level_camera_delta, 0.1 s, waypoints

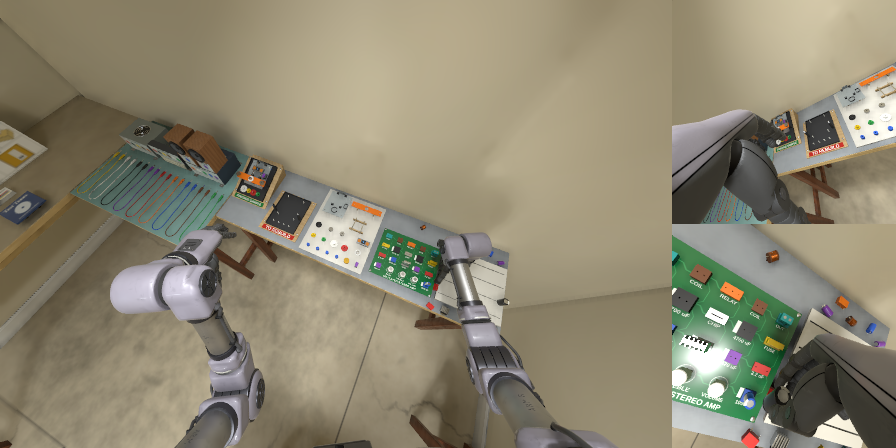R 396 845 191, -29 77 -57, 51 63 58, 18, tips 14 28 124, 22 62 125, 5 61 125, -12 43 56, -28 40 51. L -290 556 178, -7 100 6, -5 6 -100, 96, tips 15 12 123, 26 -105 124, 5 -106 125, -16 -106 122, -40 -102 103. Base. Head -6 64. Camera 930, 0 90 43, 100 0 0

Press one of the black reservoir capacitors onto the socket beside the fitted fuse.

R496500508502484508485t501512497i499492498m500494498r500499500l500500500 L501500500t500500500l500500500 B500500500 E502500
